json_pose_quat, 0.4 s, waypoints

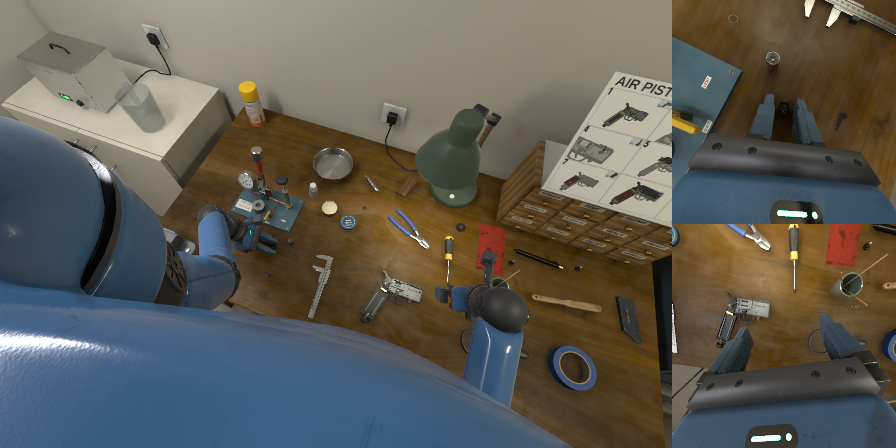R 378 -187 220, 37 6 -93, 32 -95 7, 94. L 382 367 18, 17 -59 -79, -96 -28 0, 28. Base. Head 22 63. Camera 88 22 962, 42 17 -89, 37 -93 0
{"right": {"position": [0.378, -0.187, 0.220], "rotation": [0.002, 0.967, 0.165, 0.193], "gripper": 0.094}, "left": {"position": [0.382, 0.367, 0.018], "rotation": [0.196, 0.757, -0.566, 0.262], "gripper": 0.028}, "base": [0.000, 0.000, 0.000], "head": [0.375, 1.098]}

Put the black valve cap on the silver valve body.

{"right": {"position": [0.379, -0.186, 0.220]}, "left": {"rotation": [0.192, 0.764, -0.557, 0.263], "gripper": 0.011}, "head": [0.374, 1.098]}
